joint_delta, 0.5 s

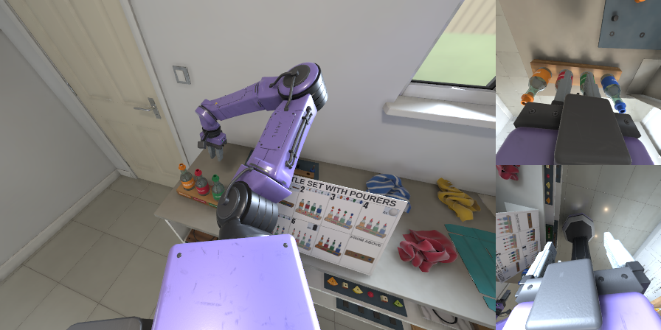R joints 143 19 59 83 103 110 -166, 483 -73 433, 0 0 -100, 0 -100 0, 94. L joints 134 39 -103 113 84 -74 -69, -33 630 204, 0 0 -100, 85 -52 0, 27. Torso joints 826. Base. Head 85 46. Camera 57 81 703, 6 69 -72, 100 -9 0

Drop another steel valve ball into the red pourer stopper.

R500501500501500500501500 L424391694485500559698500 B500500500 E499500
